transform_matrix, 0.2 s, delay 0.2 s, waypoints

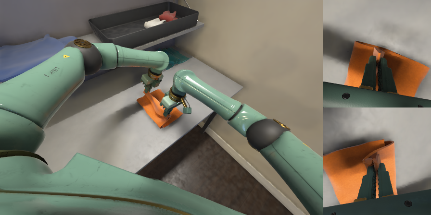R 444 91 77, -14 25 -96, -82 51 25, 6. L 566 241 72, -7 35 -94, 83 -49 -25, 6. Base. Head 17 54. Camera 135 21 566, 56 17 -81, 30 -96 0
right matrix: -0.554 -0.820 -0.143 0.444 -0.823 0.513 0.245 0.091 -0.128 0.253 -0.959 0.077; gripper: 0.006
left matrix: 0.546 0.835 -0.075 0.566 0.799 -0.492 0.345 0.241 0.251 -0.248 -0.936 0.072; gripper: 0.006
base: 0.000 0.000 0.000
head: 0.300 0.948

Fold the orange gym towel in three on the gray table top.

right matrix: -0.550 -0.827 -0.118 0.432 -0.825 0.515 0.232 0.100 -0.131 0.224 -0.966 0.087; gripper: 0.007
left matrix: 0.543 0.838 -0.051 0.555 0.802 -0.500 0.327 0.250 0.249 -0.219 -0.943 0.080
